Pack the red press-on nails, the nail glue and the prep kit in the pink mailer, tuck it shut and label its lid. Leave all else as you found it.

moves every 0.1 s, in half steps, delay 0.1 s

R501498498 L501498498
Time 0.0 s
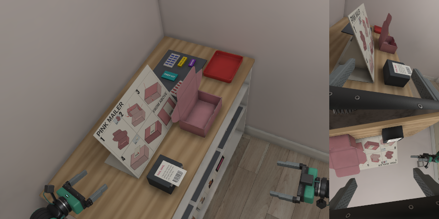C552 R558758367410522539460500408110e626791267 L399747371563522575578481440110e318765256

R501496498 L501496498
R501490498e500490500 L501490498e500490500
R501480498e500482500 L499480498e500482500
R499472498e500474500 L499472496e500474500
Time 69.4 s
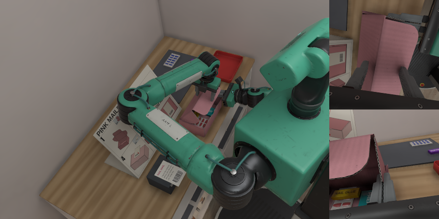C552 R514781491414523546547498588001e654760466 L505764469492600504588509453060e445687404

L486516504501500501496
L489512503
L492510503500500500491
L494508500500500500500
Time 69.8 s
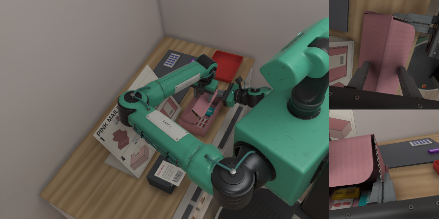C552 R514781491414523546547498588001e653760466 L503768471492600504588509453056e445689404

L499506499501500501495
L500504497
R501500499499498499520 L501502496500500500500
hold
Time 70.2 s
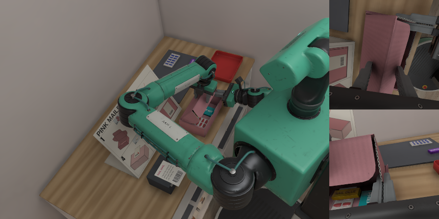C552 R514781491414523546547499588001e654760467 L502769471491600505588510453045e445690404

R500498497
R498496496499500501500
R504496496
R523492486e520488499
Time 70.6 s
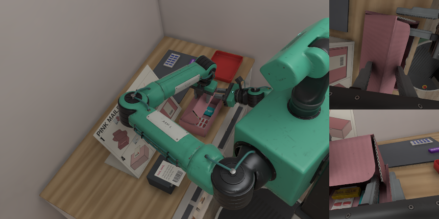C552 R514781491414524545546499589021e654760467 L502769471492600504588510453045e445690404

R545486473e542476492 L501502496501500501500
R567480461e563466481 L505504494505500507500
R578476454e572458476 L509510492506500514500
R576472466 L512514492513500522500
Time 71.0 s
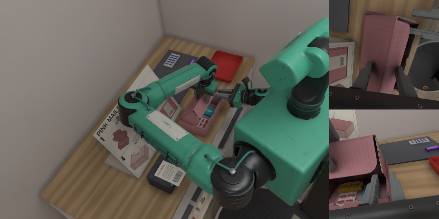C552 R523779486414524545546500589021e662755465 L503770471490599506587512453045e445690404

R570468484503500500505 L514520491516500527500
R559460518 L514524491516500530500
R551452542500500500505 L514526491517500532500
R539454553 L511524491517500532500
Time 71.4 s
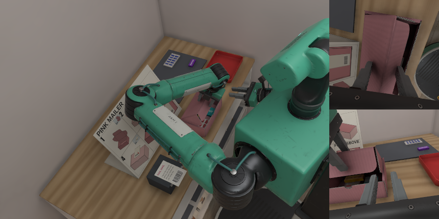C552 R539771485414524545546499589031e678738465 L506775469469594516582535456045e454689411

R528460549e522428536 L509526492516500530500
R516474530 L507526493516500530500
L507524493514500526500
L507514493504500504500
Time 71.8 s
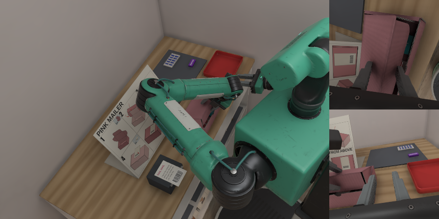C552 R544765494414524545546499589031e681728470 L508780468451583526573555460045e461690417

R500498497 L505504494490500481503
L504498496484500470500
L504496496483500468505
L508498494484500470500
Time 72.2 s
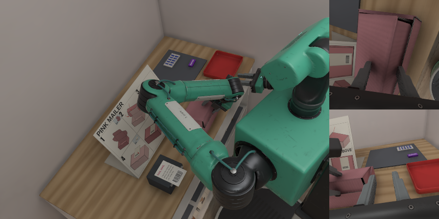C552 R544764494414524545546499589031e681728470 L509781468457587523577549459049e459692415

L509500492486500471508e469506478
L514508491489500477500e479510484
L511514491492500485500e488516489
L511518491494500492500
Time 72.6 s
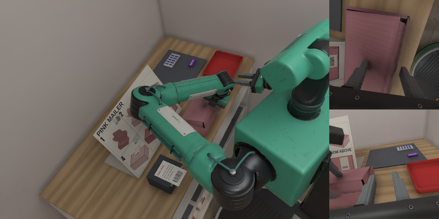C552 R544765494414524545546499589031e681728471 L511782467475596514585528455062e453694411

L507522493
L505522494
L503520497501500499503
L501516499
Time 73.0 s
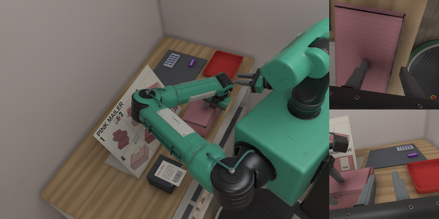C552 R544764494414524545546499589031e681728470 L512786466479597511586524454062e454697411

L500512497
hold
hold
L500502497500500500500
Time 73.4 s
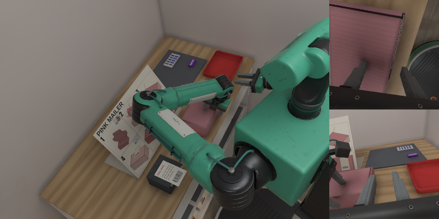C552 R544764494414524545546499589031e681728470 L513789466479597512586524454065e454699411

hold
hold
R500494497e500496500 L500496497e500498500
R500482497e500482500 L500484497e500486500
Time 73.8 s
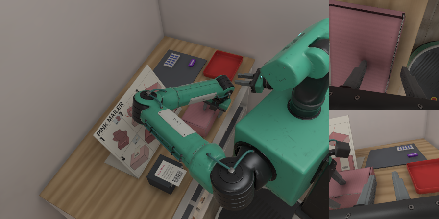C552 R544764494414524545546499589031e681728470 L513789466479597512586524454065e454698411

R500464497e500466500 L499466499e500468500
R501450496e500454503 L500450497e500456500
R501444496e500450506 L500444497e500452500
R500448497e499454504 L500448497e500456500
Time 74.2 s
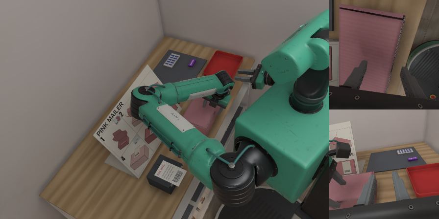C552 R544756494414524545546499589031e681722471 L513781466479597511586524454065e454693411

R500454497e499458501 L500456497e501460501
R500462497e499462499 L500462497e501462501
R500472497e498472493 L500472497e504468501
hold
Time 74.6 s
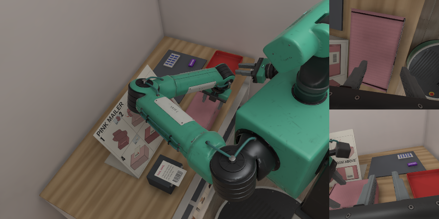C552 R544747494414524545546499589031e681712471 L513772466479597511586524454065e454683411

hold
hold
hold
hold
